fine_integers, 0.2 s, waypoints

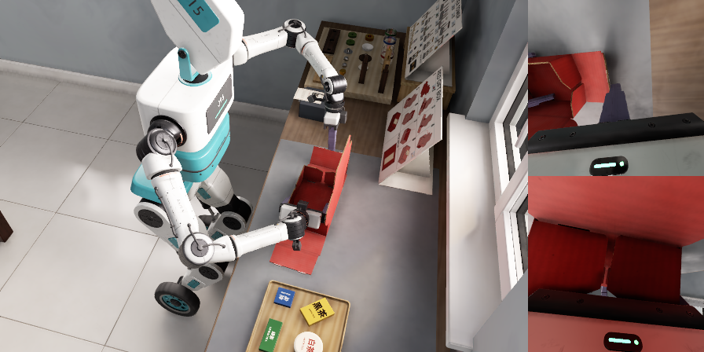R 461 -17 18, 0 85 -53, -100 -1 -2, 118. L 483 218 63, 11 -22 -97, -1 98 -22, 0. Base. Camera 629 -1070 1298, -20 65 -74, 95 32 2
46134,-1704,1801,-16228,15813,8750,11785,48288,21842,6315,-333,30107,-3317,0,0,0,0

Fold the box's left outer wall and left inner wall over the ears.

45814,-1518,488,-15944,15877,9121,11775,48799,21076,4018,346,30527,-7395,0,-1,12,1
